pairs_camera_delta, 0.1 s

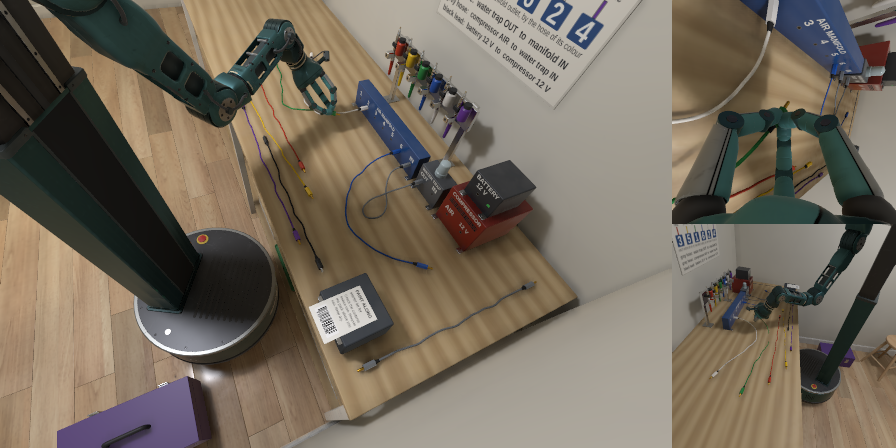R -15 -353 936, 59 69 42, 11 45 -89, 0, tips 0 -10 149, 0 0 145, -9 5 151. Base. Camera 1432, 9 -54 -84

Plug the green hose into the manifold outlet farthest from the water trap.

position x=+6 y=-18 z=+14 rotation rx=+1.4 ry=-6.5 rz=-8.4 grip=+41 thumb thumb_x=+0 thumb_y=+30 thumb_z=-23 index index_x=-29 index_y=-17 index_z=-32 middle middle_x=+39 middle_y=-23 middle_z=-42 | base forward=+0 left=+0 turn_left=+0.0
